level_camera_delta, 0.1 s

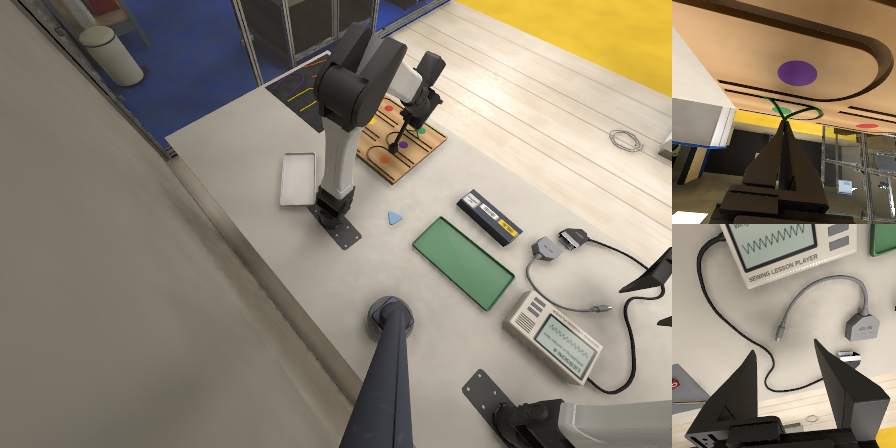R 621 505 56, -1 100 2, -60 -3 80, 75. L 262 572 617, 51 72 47, -68 0 73, 3. Camera 623, 0 90 43, 100 0 0

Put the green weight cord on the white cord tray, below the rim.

L502455503503501498499
